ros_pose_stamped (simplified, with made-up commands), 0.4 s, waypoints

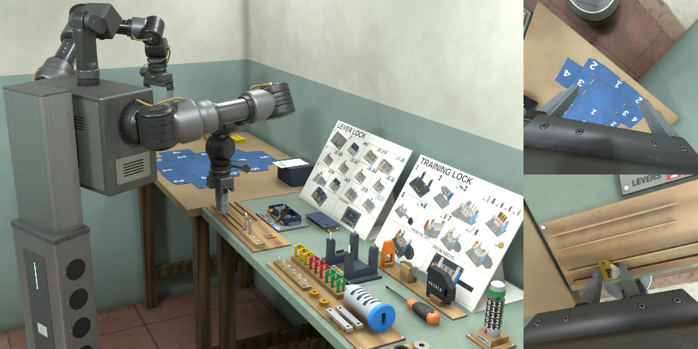R 422 -146 826, 0 0 -100, -43 -90 0, 31. L 561 293 1089, 0 0 -100, 0 100 0, 110. Base. Camera -1047 -1542 1609, 73 61 -31, 64 -77 0
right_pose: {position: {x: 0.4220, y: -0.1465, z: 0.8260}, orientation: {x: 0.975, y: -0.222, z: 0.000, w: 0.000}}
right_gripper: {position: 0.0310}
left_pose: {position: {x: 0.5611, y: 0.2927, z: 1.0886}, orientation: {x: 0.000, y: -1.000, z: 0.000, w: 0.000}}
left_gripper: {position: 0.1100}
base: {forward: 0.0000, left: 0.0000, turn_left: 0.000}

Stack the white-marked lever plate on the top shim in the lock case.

right_pose: {position: {x: 0.4304, y: -0.1574, z: 0.8563}, orientation: {x: 0.975, y: -0.222, z: 0.001, w: 0.000}}
right_gripper: {position: 0.0220}
left_pose: {position: {x: 0.5613, y: 0.2927, z: 1.0886}, orientation: {x: 0.000, y: -1.000, z: 0.000, w: 0.000}}
